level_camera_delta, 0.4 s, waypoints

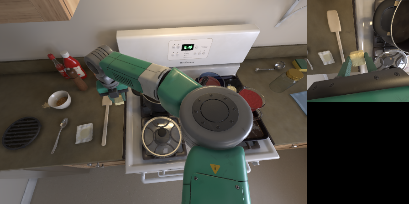R -159 498 306, -1 100 0, 97 1 24, 38. Base. Head -5 60. Camera 1598, 0 86 50, 100 0 0

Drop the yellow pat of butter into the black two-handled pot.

R595492545500499500499
